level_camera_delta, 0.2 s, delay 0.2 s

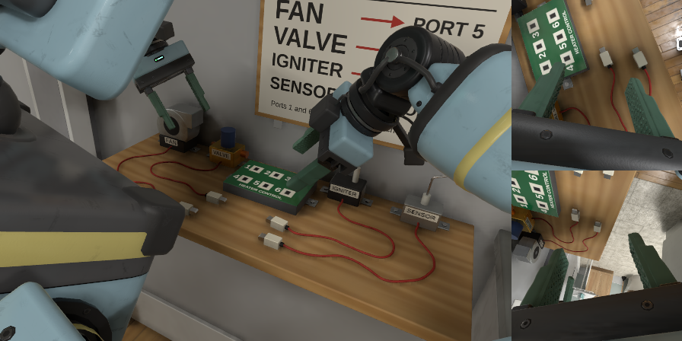R 77 253 477, -49 78 38, -16 35 -92, 64. L -116 258 664, 51 81 -28, -81 35 -48, 64. Base. Camera 433, 2 49 87, 100 -5 0

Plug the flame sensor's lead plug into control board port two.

R510549547478526551500 L501550471444453491500 B500500500
